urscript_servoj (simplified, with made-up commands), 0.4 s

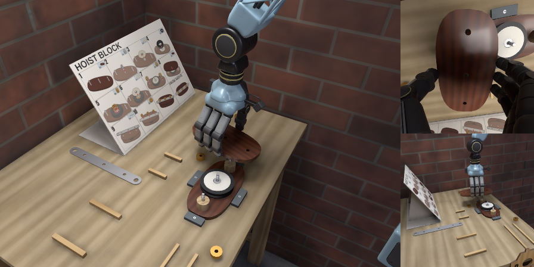R joints -4 36 6 116 -5 28 -81, 637 93 102, 1 2 -100, -7 100 2, 106, tips 0 -68 176, 30 61 178, 0 62 178, -30 61 178. Torso joints 621. Camera 160 645 688, 56 -54 -63, -68 -73 2
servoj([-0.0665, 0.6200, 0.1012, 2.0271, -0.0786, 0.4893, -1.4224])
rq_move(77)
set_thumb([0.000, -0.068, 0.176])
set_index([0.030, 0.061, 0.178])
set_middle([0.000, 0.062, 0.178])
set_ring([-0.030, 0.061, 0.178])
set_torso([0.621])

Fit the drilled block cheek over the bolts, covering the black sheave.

servoj([-0.1683, 0.5955, 0.0270, 2.0574, 0.0080, 0.4729, -1.1645])
rq_move(102)
set_thumb([0.000, -0.045, 0.176])
set_index([0.030, 0.049, 0.178])
set_middle([0.000, 0.050, 0.178])
set_ring([-0.030, 0.049, 0.178])
